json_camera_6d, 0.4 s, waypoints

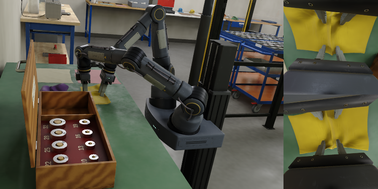R -220 -10 1591, -33 90 29, -29 -39 88, 37. L -303 -10 1564, -4 92 40, 29 39 -87, 34. Base. Camera 616, 12 -92 -37
{"right": {"position": [-0.220, -0.010, 1.591], "rotation": [-0.897, -0.209, -0.390, -0.291, -0.387, 0.875], "gripper": 0.037}, "left": {"position": [-0.303, -0.010, 1.564], "rotation": [0.957, -0.078, 0.280, 0.288, 0.390, -0.875], "gripper": 0.034}, "base": [0.000, 0.000, 0.000]}

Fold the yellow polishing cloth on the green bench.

{"right": {"position": [-0.221, -0.008, 1.592], "rotation": [-0.896, -0.206, -0.394, -0.297, -0.381, 0.875], "gripper": 0.033}, "left": {"position": [-0.303, -0.007, 1.564], "rotation": [0.955, -0.077, 0.287, 0.294, 0.389, -0.873], "gripper": 0.034}, "base": [0.000, 0.000, 0.000]}
